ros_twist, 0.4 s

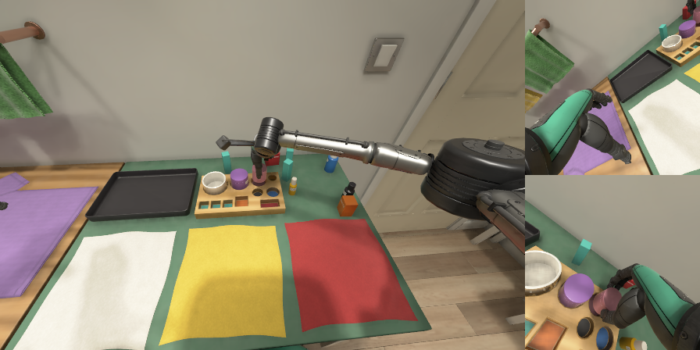R 609 -38 863, 4 1 -100, 100 1 4, 40, tips 15 16 124, 23 70 125, 6 73 125, -10 43 56, -22 42 51. L 330 432 1009, -1 1 -100, -100 0 1, 96, tips 15 12 123, 21 -106 124, 4 -106 125, -13 -107 122, -28 -104 102. Base. Head -5 36. Camera 149 -8 1282, 71 -7 -70, -9 -100 1

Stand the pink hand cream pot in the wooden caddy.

right_twist: {linear: {x: -0.001, y: 0.003, z: -0.011}, angular: {x: -0.02, y: 0.00, z: 0.00}}
right_gripper: {position: 0.025}
right_thumb: {thumb_x: 0.000, thumb_y: 0.000, thumb_z: 0.000}
right_index: {index_x: 0.000, index_y: 0.000, index_z: 0.000}
right_middle: {middle_x: 0.000, middle_y: 0.000, middle_z: 0.000}
right_ring: {ring_x: 0.000, ring_y: 0.000, ring_z: 0.000}
right_little: {little_x: 0.000, little_y: 0.000, little_z: 0.000}
left_twist: {linear: {x: 0.000, y: 0.000, z: 0.000}, angular: {x: 0.00, y: 0.00, z: 0.00}}
left_gripper: {position: 0.096}
left_thumb: {thumb_x: 0.000, thumb_y: 0.000, thumb_z: 0.000}
left_index: {index_x: 0.000, index_y: 0.000, index_z: 0.000}
left_middle: {middle_x: 0.000, middle_y: 0.000, middle_z: 0.000}
left_ring: {ring_x: 0.000, ring_y: 0.000, ring_z: 0.000}
left_little: {little_x: 0.000, little_y: 0.000, little_z: 0.000}
cmd_vel: {linear: {x: 0.000, y: 0.000}, angular: {z: 0.000}}
head: {pan: 0.00, tilt: 0.00}
